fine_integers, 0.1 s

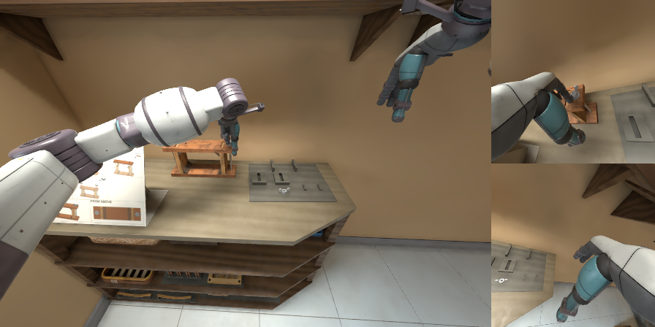R 737 -229 423, 0 0 -100, 98 -17 0, 119, tips 21 -14 152, 30 130 154, 6 130 155. L 804 243 204, 1 -1 -100, -80 -60 0, 49, tips 22 -10 153, 22 -105 154, 9 -55 92. Camera 227 22 546, 79 21 -58, 26 -97 0
73737,-22877,42296,-24044,-20194,-50,11900,2130,-1358,15191,2994,12958,15360,575,13027,15451,80429,24345,20388,28132,-13975,175,4928,2154,-1010,15322,2225,-10497,15449,894,-5458,9227

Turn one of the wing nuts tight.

73773,-22789,42286,-24047,-20202,-38,11900,2124,-1353,15192,2996,12954,15362,572,13023,15453,82951,26770,20323,28652,-12858,22,4884,2163,-1008,15323,2132,-10438,15446,896,-5397,9156
